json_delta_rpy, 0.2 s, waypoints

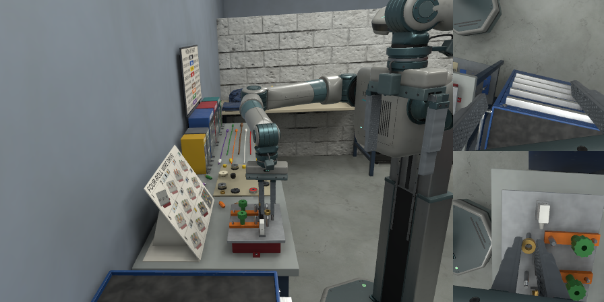R 596 75 134, 0 0 -100, 89 -46 0, 20. L 510 492 449, 0 0 -100, 0 100 0, 128. Base. Camera 994 969 684, -27 -91 -33, -95 30 -5

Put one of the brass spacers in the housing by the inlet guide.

{"right": {"position": {"x": -0.1, "y": 0.3, "z": -7.0}, "grip": 0.00}, "left": {"position": {"x": 0.0, "y": 0.2, "z": -0.1}, "rotation": {"roll": 0.0, "pitch": -0.1, "yaw": 0.0}}, "base": {"forward": 0.1, "left": 0.1, "turn_left": 0.0}}
